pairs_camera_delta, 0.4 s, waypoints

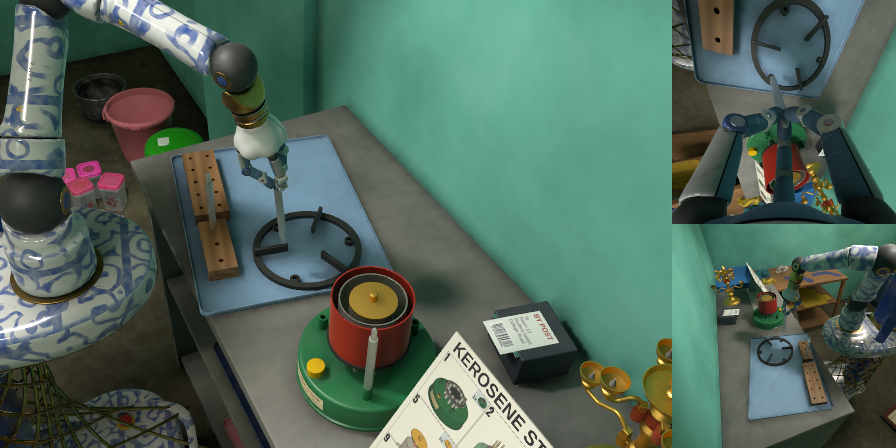R -109 -78 1258, 19 65 73, 98 -15 -13, 3, tips 0 -9 146, 8 4 146, -9 6 146. Base. Camera 1052, 4 -74 -68

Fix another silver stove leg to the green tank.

position x=+144 y=+31 z=-71 rotation rx=-0.8 ry=+10.5 rz=+9.4 grip=-3 thumb thumb_x=+0 thumb_y=+12 thumb_z=-7 index index_x=-15 index_y=-9 index_z=-10 middle middle_x=+16 middle_y=-9 middle_z=-11
